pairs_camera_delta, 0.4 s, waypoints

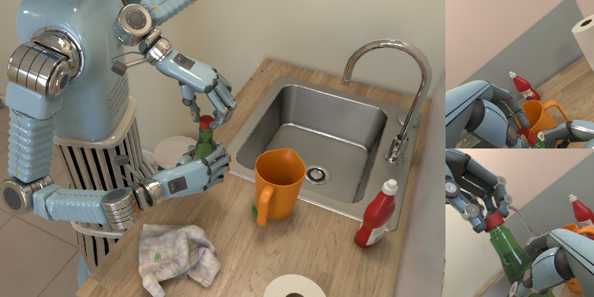R -51 2 962, 3 -48 88, 99 -13 -10, 39, tips 17 64 128, 24 119 128, 6 120 127, -11 120 122, -28 118 106. L -40 -68 878, -1 73 68, -94 -23 24, 26, tips 16 -70 128, 25 -112 127, 6 -114 127, -11 -106 123, -28 -109 106. Camera 1730, 1 -73 -69

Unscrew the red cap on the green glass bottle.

R: position x=+0 y=-1 z=+0 rotation rx=+0.1 ry=+0.2 rz=-0.1 grip=-15 thumb thumb_x=-1 thumb_y=+8 thumb_z=-1 index index_x=-1 index_y=-9 index_z=-1 middle middle_x=+0 middle_y=-6 middle_z=-1 ring ring_x=+1 ring_y=-3 ring_z=-1 little little_x=+0 little_y=+1 little_z=+0 | L: position x=+0 y=-1 z=+1 rotation rx=+0.2 ry=+1.9 rz=+2.0 grip=+36 thumb thumb_x=+1 thumb_y=+20 thumb_z=-1 index index_x=+0 index_y=-18 index_z=+0 middle middle_x=+0 middle_y=-15 middle_z=+0 ring ring_x=+0 ring_y=-22 ring_z=+0 little little_x=+1 little_y=-21 little_z=+0
